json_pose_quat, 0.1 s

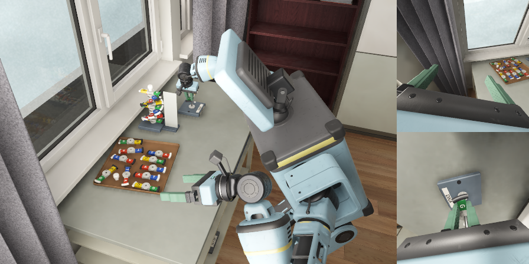R 328 -776 104, -14 -30 -94, 90 -43 0, 17. L 467 247 474, 84 -42 -33, -52 -78 -34, 110. Base. Camera 494 882 1140, -10 -79 -61, -99 13 0
{"right": {"position": [0.328, -0.776, 0.104], "rotation": [0.092, 0.833, 0.526, -0.142], "gripper": 0.017}, "left": {"position": [0.467, 0.247, 0.474], "rotation": [0.026, 0.746, -0.331, 0.577], "gripper": 0.110}, "base": [0.000, 0.000, 0.000]}

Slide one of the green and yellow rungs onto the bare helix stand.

{"right": {"position": [0.328, -0.775, 0.066], "rotation": [0.093, 0.833, 0.527, -0.139], "gripper": 0.000}}
